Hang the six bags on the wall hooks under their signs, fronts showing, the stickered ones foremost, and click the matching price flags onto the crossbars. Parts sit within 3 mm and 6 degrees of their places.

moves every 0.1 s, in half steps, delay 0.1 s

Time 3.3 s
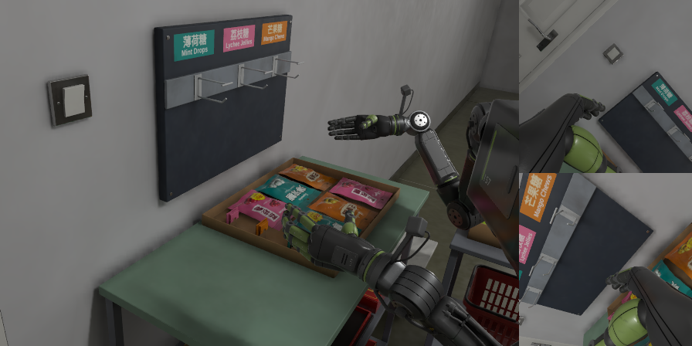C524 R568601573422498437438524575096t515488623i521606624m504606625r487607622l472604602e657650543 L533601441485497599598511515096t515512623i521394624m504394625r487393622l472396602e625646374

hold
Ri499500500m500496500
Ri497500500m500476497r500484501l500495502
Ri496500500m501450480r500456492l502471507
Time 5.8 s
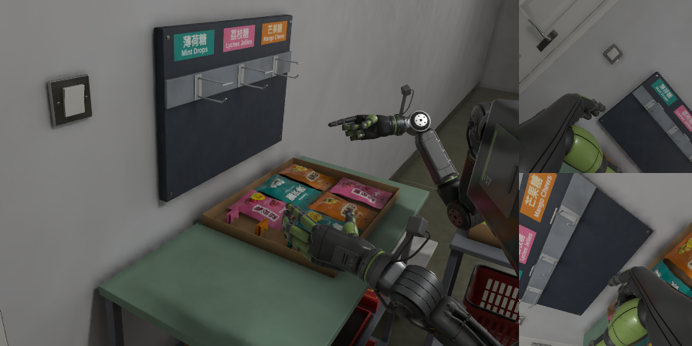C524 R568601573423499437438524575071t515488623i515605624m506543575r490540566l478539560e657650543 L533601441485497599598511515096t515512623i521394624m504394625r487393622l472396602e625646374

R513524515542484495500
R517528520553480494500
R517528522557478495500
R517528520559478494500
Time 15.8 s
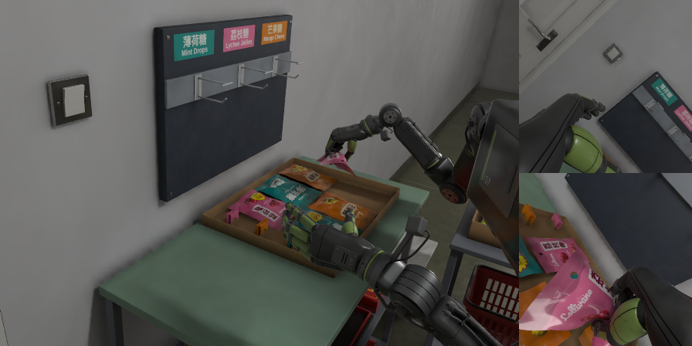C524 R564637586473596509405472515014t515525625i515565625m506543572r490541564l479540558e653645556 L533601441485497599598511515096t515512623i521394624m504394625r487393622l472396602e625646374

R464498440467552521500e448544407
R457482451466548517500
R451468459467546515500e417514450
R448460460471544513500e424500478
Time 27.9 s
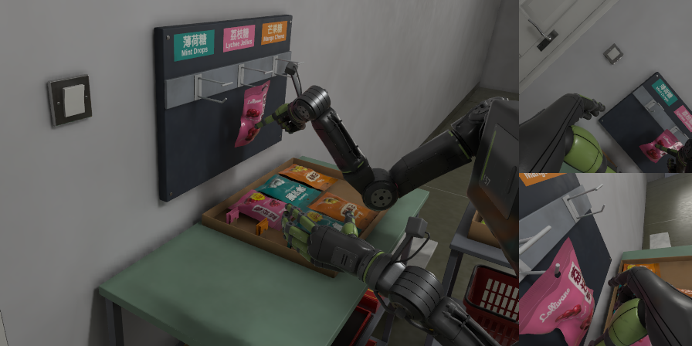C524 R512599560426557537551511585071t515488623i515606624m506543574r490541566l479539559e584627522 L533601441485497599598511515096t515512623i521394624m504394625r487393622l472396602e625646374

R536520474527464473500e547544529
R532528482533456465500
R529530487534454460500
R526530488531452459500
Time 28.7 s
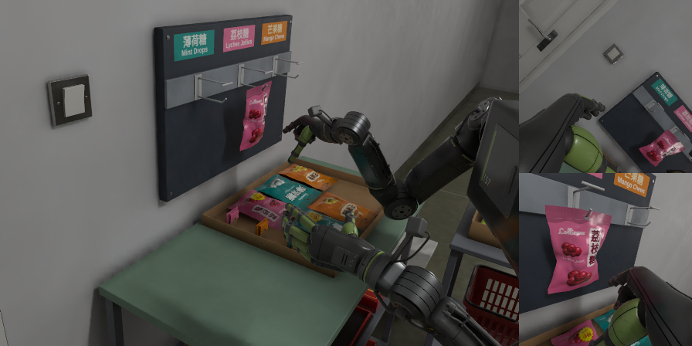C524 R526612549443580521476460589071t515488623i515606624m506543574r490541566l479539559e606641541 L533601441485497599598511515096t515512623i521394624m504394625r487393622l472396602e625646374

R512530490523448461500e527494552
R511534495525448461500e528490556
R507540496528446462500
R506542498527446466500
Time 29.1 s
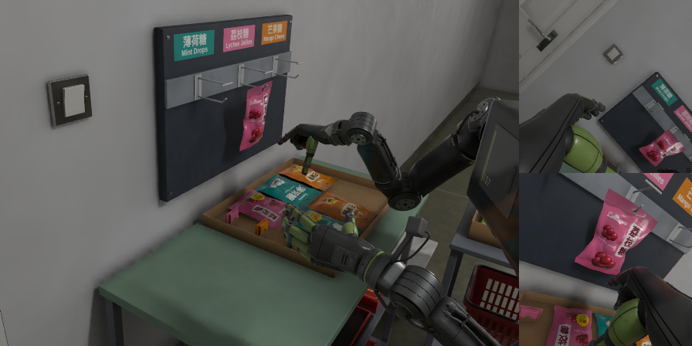C524 R529619547461590518433459561071t515488623i515606624m506543574r490541566l479539559e612639553 L533601441485497599598511515096t515512623i521394624m504394625r487393622l472396602e625646374

R505540496527446466500
R503540495526444469500
R500544500525444467500
R497550509523444468500
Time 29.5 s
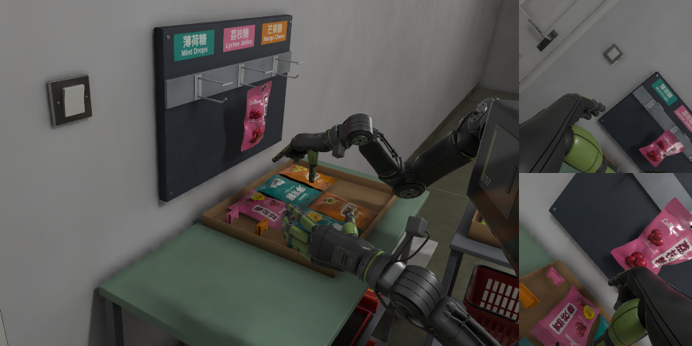C524 R530628546474593524408468524071t515488623i515606624m506543574r490541566l479539559e616636561 L533601441485497599598511515096t515512623i521394624m504394625r487393622l472396602e625646374

R494552514521444468500
R493552517522444470500
R487544519519444479500
R477534522513446488500
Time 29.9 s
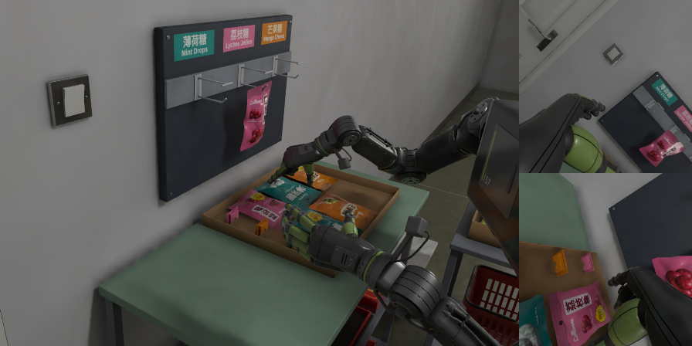C524 R528640549485593533403491479071t515488623i515606624m506543574r490541566l479539559e619629571 L533601441485497599598511515096t515512623i521394624m504394625r487393622l472396602e625646374

R471522528506446494500
R464514532500444500500
R461510535499446504500
R463512537500450506500
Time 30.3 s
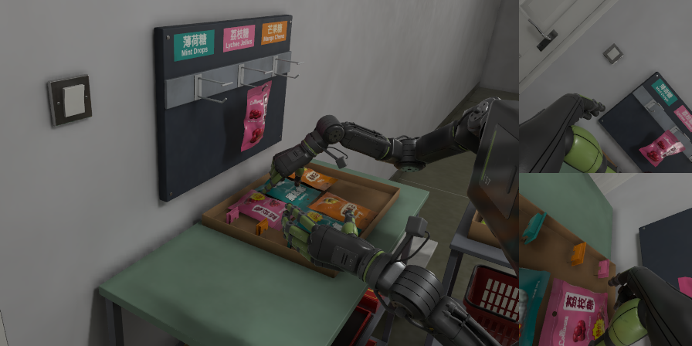C524 R520646555474592529423499436071t515488623i515606624m506543574r490541566l479539559e619620578 L533601441485497599598511515096t515512623i521394624m504394625r487393622l472396602e625646374

R466520538502456506500
R470528537505462503500
R477530526504476501500
R486528515504488501500
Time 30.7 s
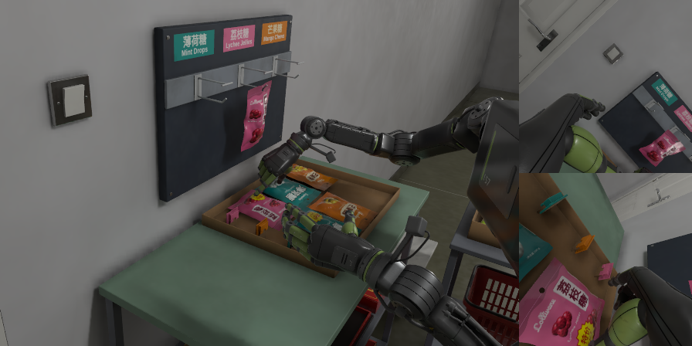C524 R512652563464591522445498416071t515488623i515606624m506543574r490541566l479539559e613618577 L533601441485497599598511515096t515512623i521394624m504394625r487393622l472396602e625646374

R495516504
R500502500
hold
hold
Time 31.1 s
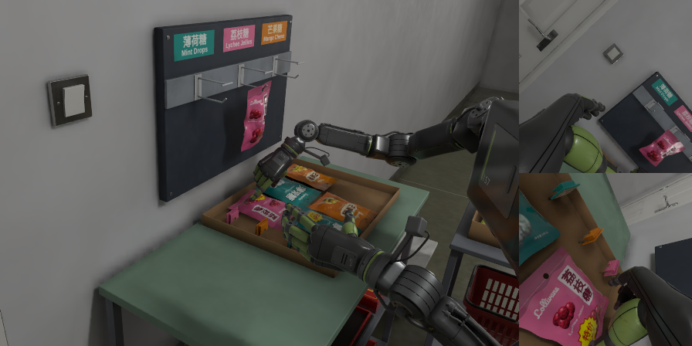C524 R510655565463590522448499414071t515488623i515606624m506543574r490541566l479539559e612619576 L533601441485497599598511515096t515512623i521394624m504394625r487393622l472396602e625646374

hold
hold
R501496497
R501496496
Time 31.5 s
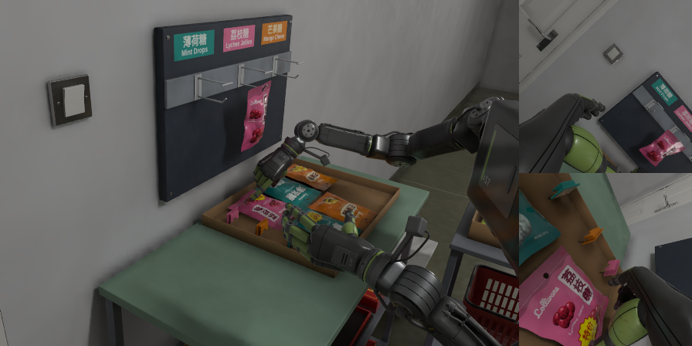C524 R510655565463590522448499415071t515488623i515606624m506543574r490541566l479539559e612619576 L533601441485497599598511515096t515512623i521394624m504394625r487393622l472396602e625646374

hold
hold
hold
R501510497
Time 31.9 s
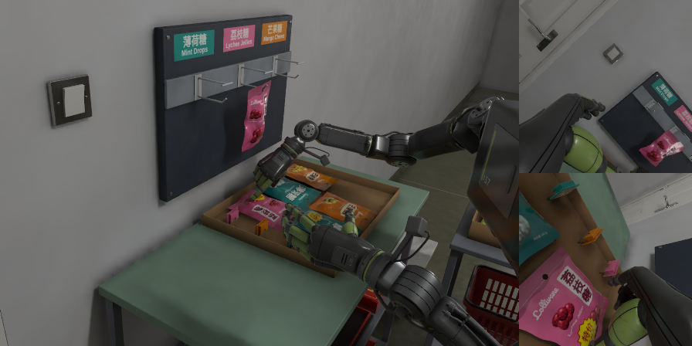C524 R510655564463590522448499415071t515488623i515606624m506543574r490541566l479539559e612619576 L533601441485497599598511515096t515512623i521394624m504394625r487393622l472396602e625646374

R501524496501500497500
R500540494
R500546492
R502542493
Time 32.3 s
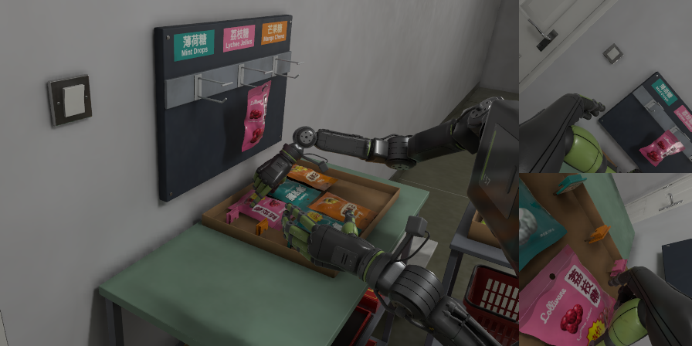C524 R510663563464591522448500415071t515488623i515606624m506543574r490541566l479539559e612621574 L533601441485497599598511515096t515512623i521394624m504394625r487393622l472396602e625646374

R503532497
R502522499500498500500
R502514499
hold
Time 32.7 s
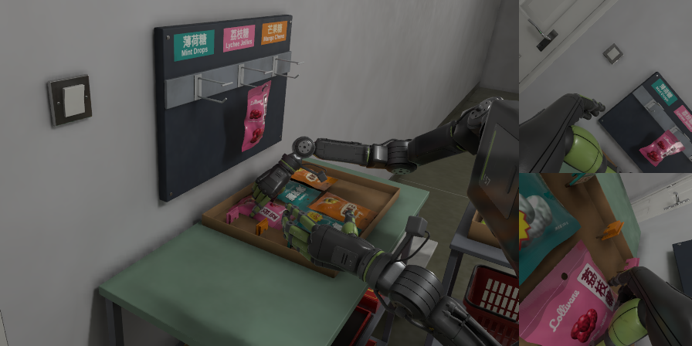C524 R510669563464591522449500414072t515488623i515606624m506543574r490541566l479539559e611623572 L533601441485497599598511515096t515512623i521394624m504394625r487393622l472396602e625646374

hold
hold
Rt501505502i500494502
Rt501512502i500488502
Ri500488501
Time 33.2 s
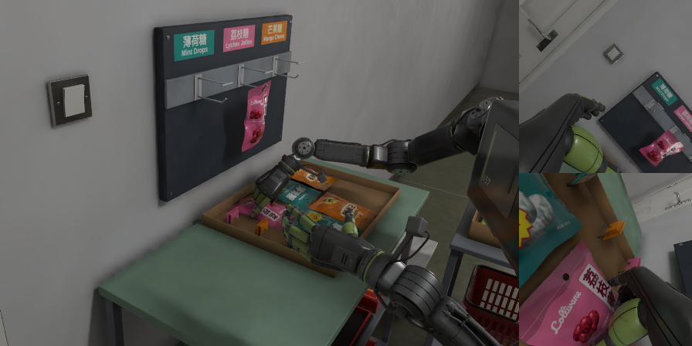C524 R510669563464591522449500414067t515490624i515601625m506543574r490541566l479539559e612623572 L533601441485497599598511515096t515512623i521394624m504394625r487393622l472396602e625646374

Rt500513501i500488500
Ri500488500
Ri500486500
Rt501507499i501486500
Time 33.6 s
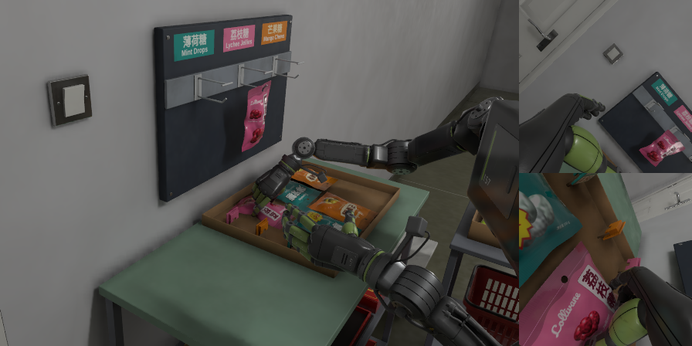C524 R510669563464591522449500414052t514500625i514591625m506543574r490541566l479539559e612623572 L533601441485497599598511515096t515512623i521394624m504394625r487393622l472396602e625646374

Rt501510500i501487501
R502500499t501512500i501488500
Rt500512500i501495500
Rt500511500i501496500
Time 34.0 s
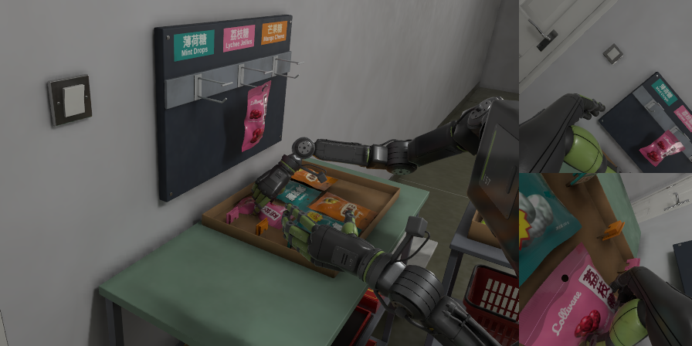C524 R510669563464591521449500414041t515506624i514582626m506543574r490541566l479539559e612623572 L533601441485497599598511515096t515512623i521394624m504394625r487393622l472396602e625646374

Rt500511500i501495500
Rt500510500
hold
Rt500498500
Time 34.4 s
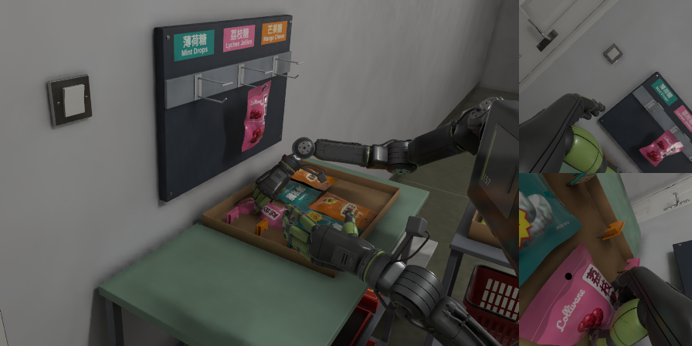C524 R510669563464591521449500414033t515514625i514582625m506543574r490541566l479539559e612623572 L533601441485497599598511515096t515512623i521394624m504394625r487393622l472396602e625646374

hold
hold
Rt500509499i501493499
Rt501518498i502486498m500500497r500500497l500501498
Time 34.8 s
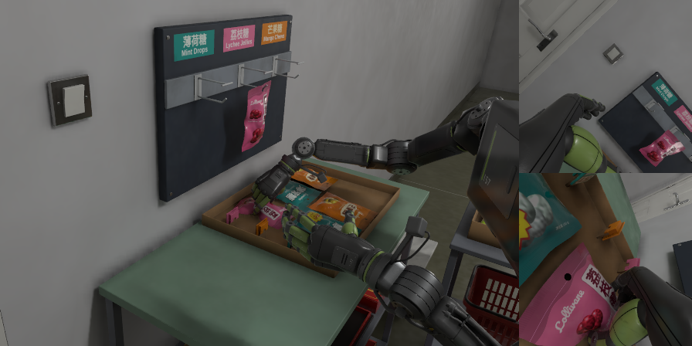C524 R510669563464591521449500414036t515511625i514581625m506543574r490541566l479539559e612623572 L533601441485497599598511515096t515512623i521394624m504394625r487393622l472396602e625646374

Rt502524497i503479497l501500497
Rt501521496i502480497m500500497l501500497
Rt501518496i502482497m500500497r500500497l501501498
Rt500512498i501488498m500500497l501500498
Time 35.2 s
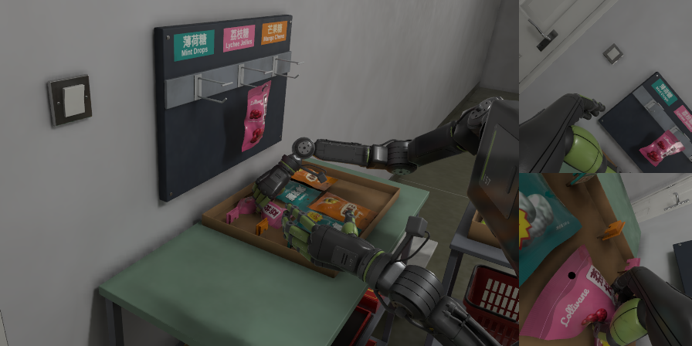C524 R510669563464591522449500414010t516529622i516565624m506543570r491541562l479539556e612623572 L533601441485497599598511515096t515512623i521394624m504394625r487393622l472396602e625646374

Rt500501501i500499501m500500497r499500497l500500498
Rt499497501i499502501m500500497r499500497l500500498
hold
Rm500501500r500501500l500501500
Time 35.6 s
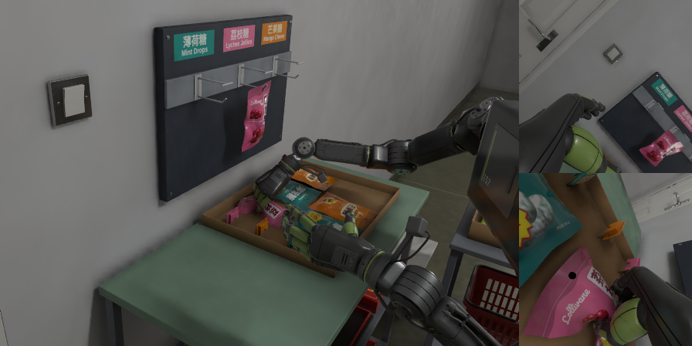C524 R510669563464591522449500414012t515527624i516564624m507543566r490540559l479540554e612623572 L533601441485497599598511515096t515512623i521394624m504394625r487393622l472396602e625646374

Ri500501501m500500502r500501501l500500501
Rt500501501m500500503r500501502l500500502
Rm500500503r500500503
Ri500502500m500500503l501500502
Ri500501500
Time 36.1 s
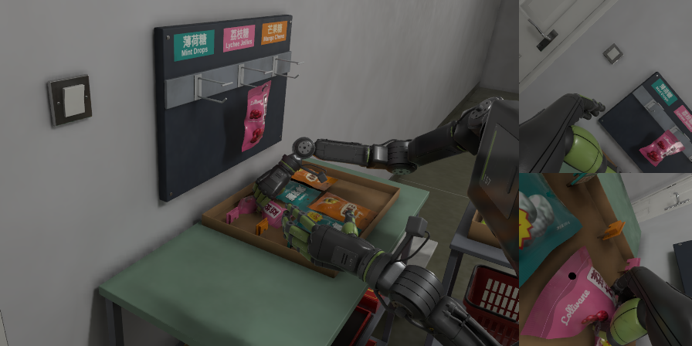C524 R510669563464591522449500414013t515526625i516565625m507543569r490541562l479540556e612623572 L533601441485497599598511515096t515512623i521394624m504394625r487393622l472396602e625646374

Rt501503499m500500502r500500501l500500502
R501496497r500500501
R501492497
R500482500t500502500m500500501r500500501
R500470500
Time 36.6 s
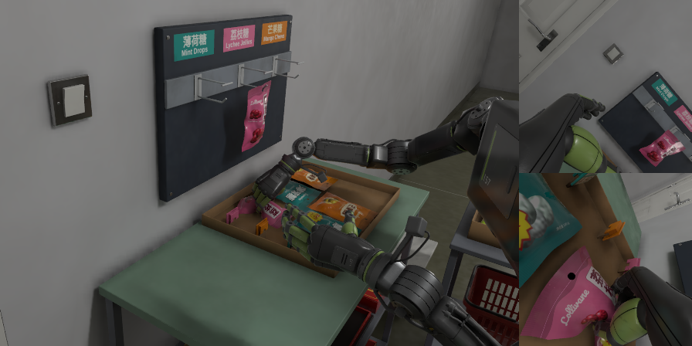C524 R510669563464591522449500414013t515526624i516567625m507543571r490541563l478540558e612623572 L533601441485497599598511515096t515512623i521394624m504394625r487393622l472396602e625646374

R501458497
R501452497
R501454497l501499500
R502460499
